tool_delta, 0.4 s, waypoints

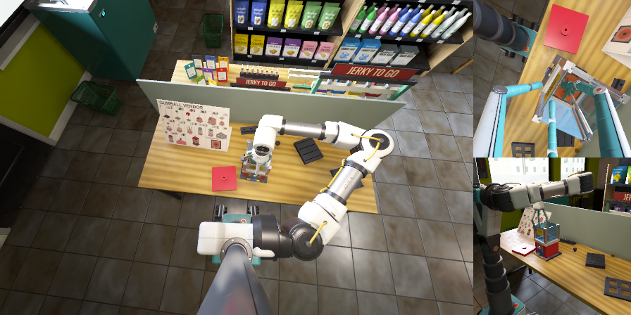R 104 880 295, 1 100 -1, 19 0 98, 44, tips 0 -30 199, 24 14 199, -24 14 200. Base. Camera 1125, 0 93 36, 100 0 0

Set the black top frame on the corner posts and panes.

R500500500500501499510t500496500i505503500m494503500 B500500500
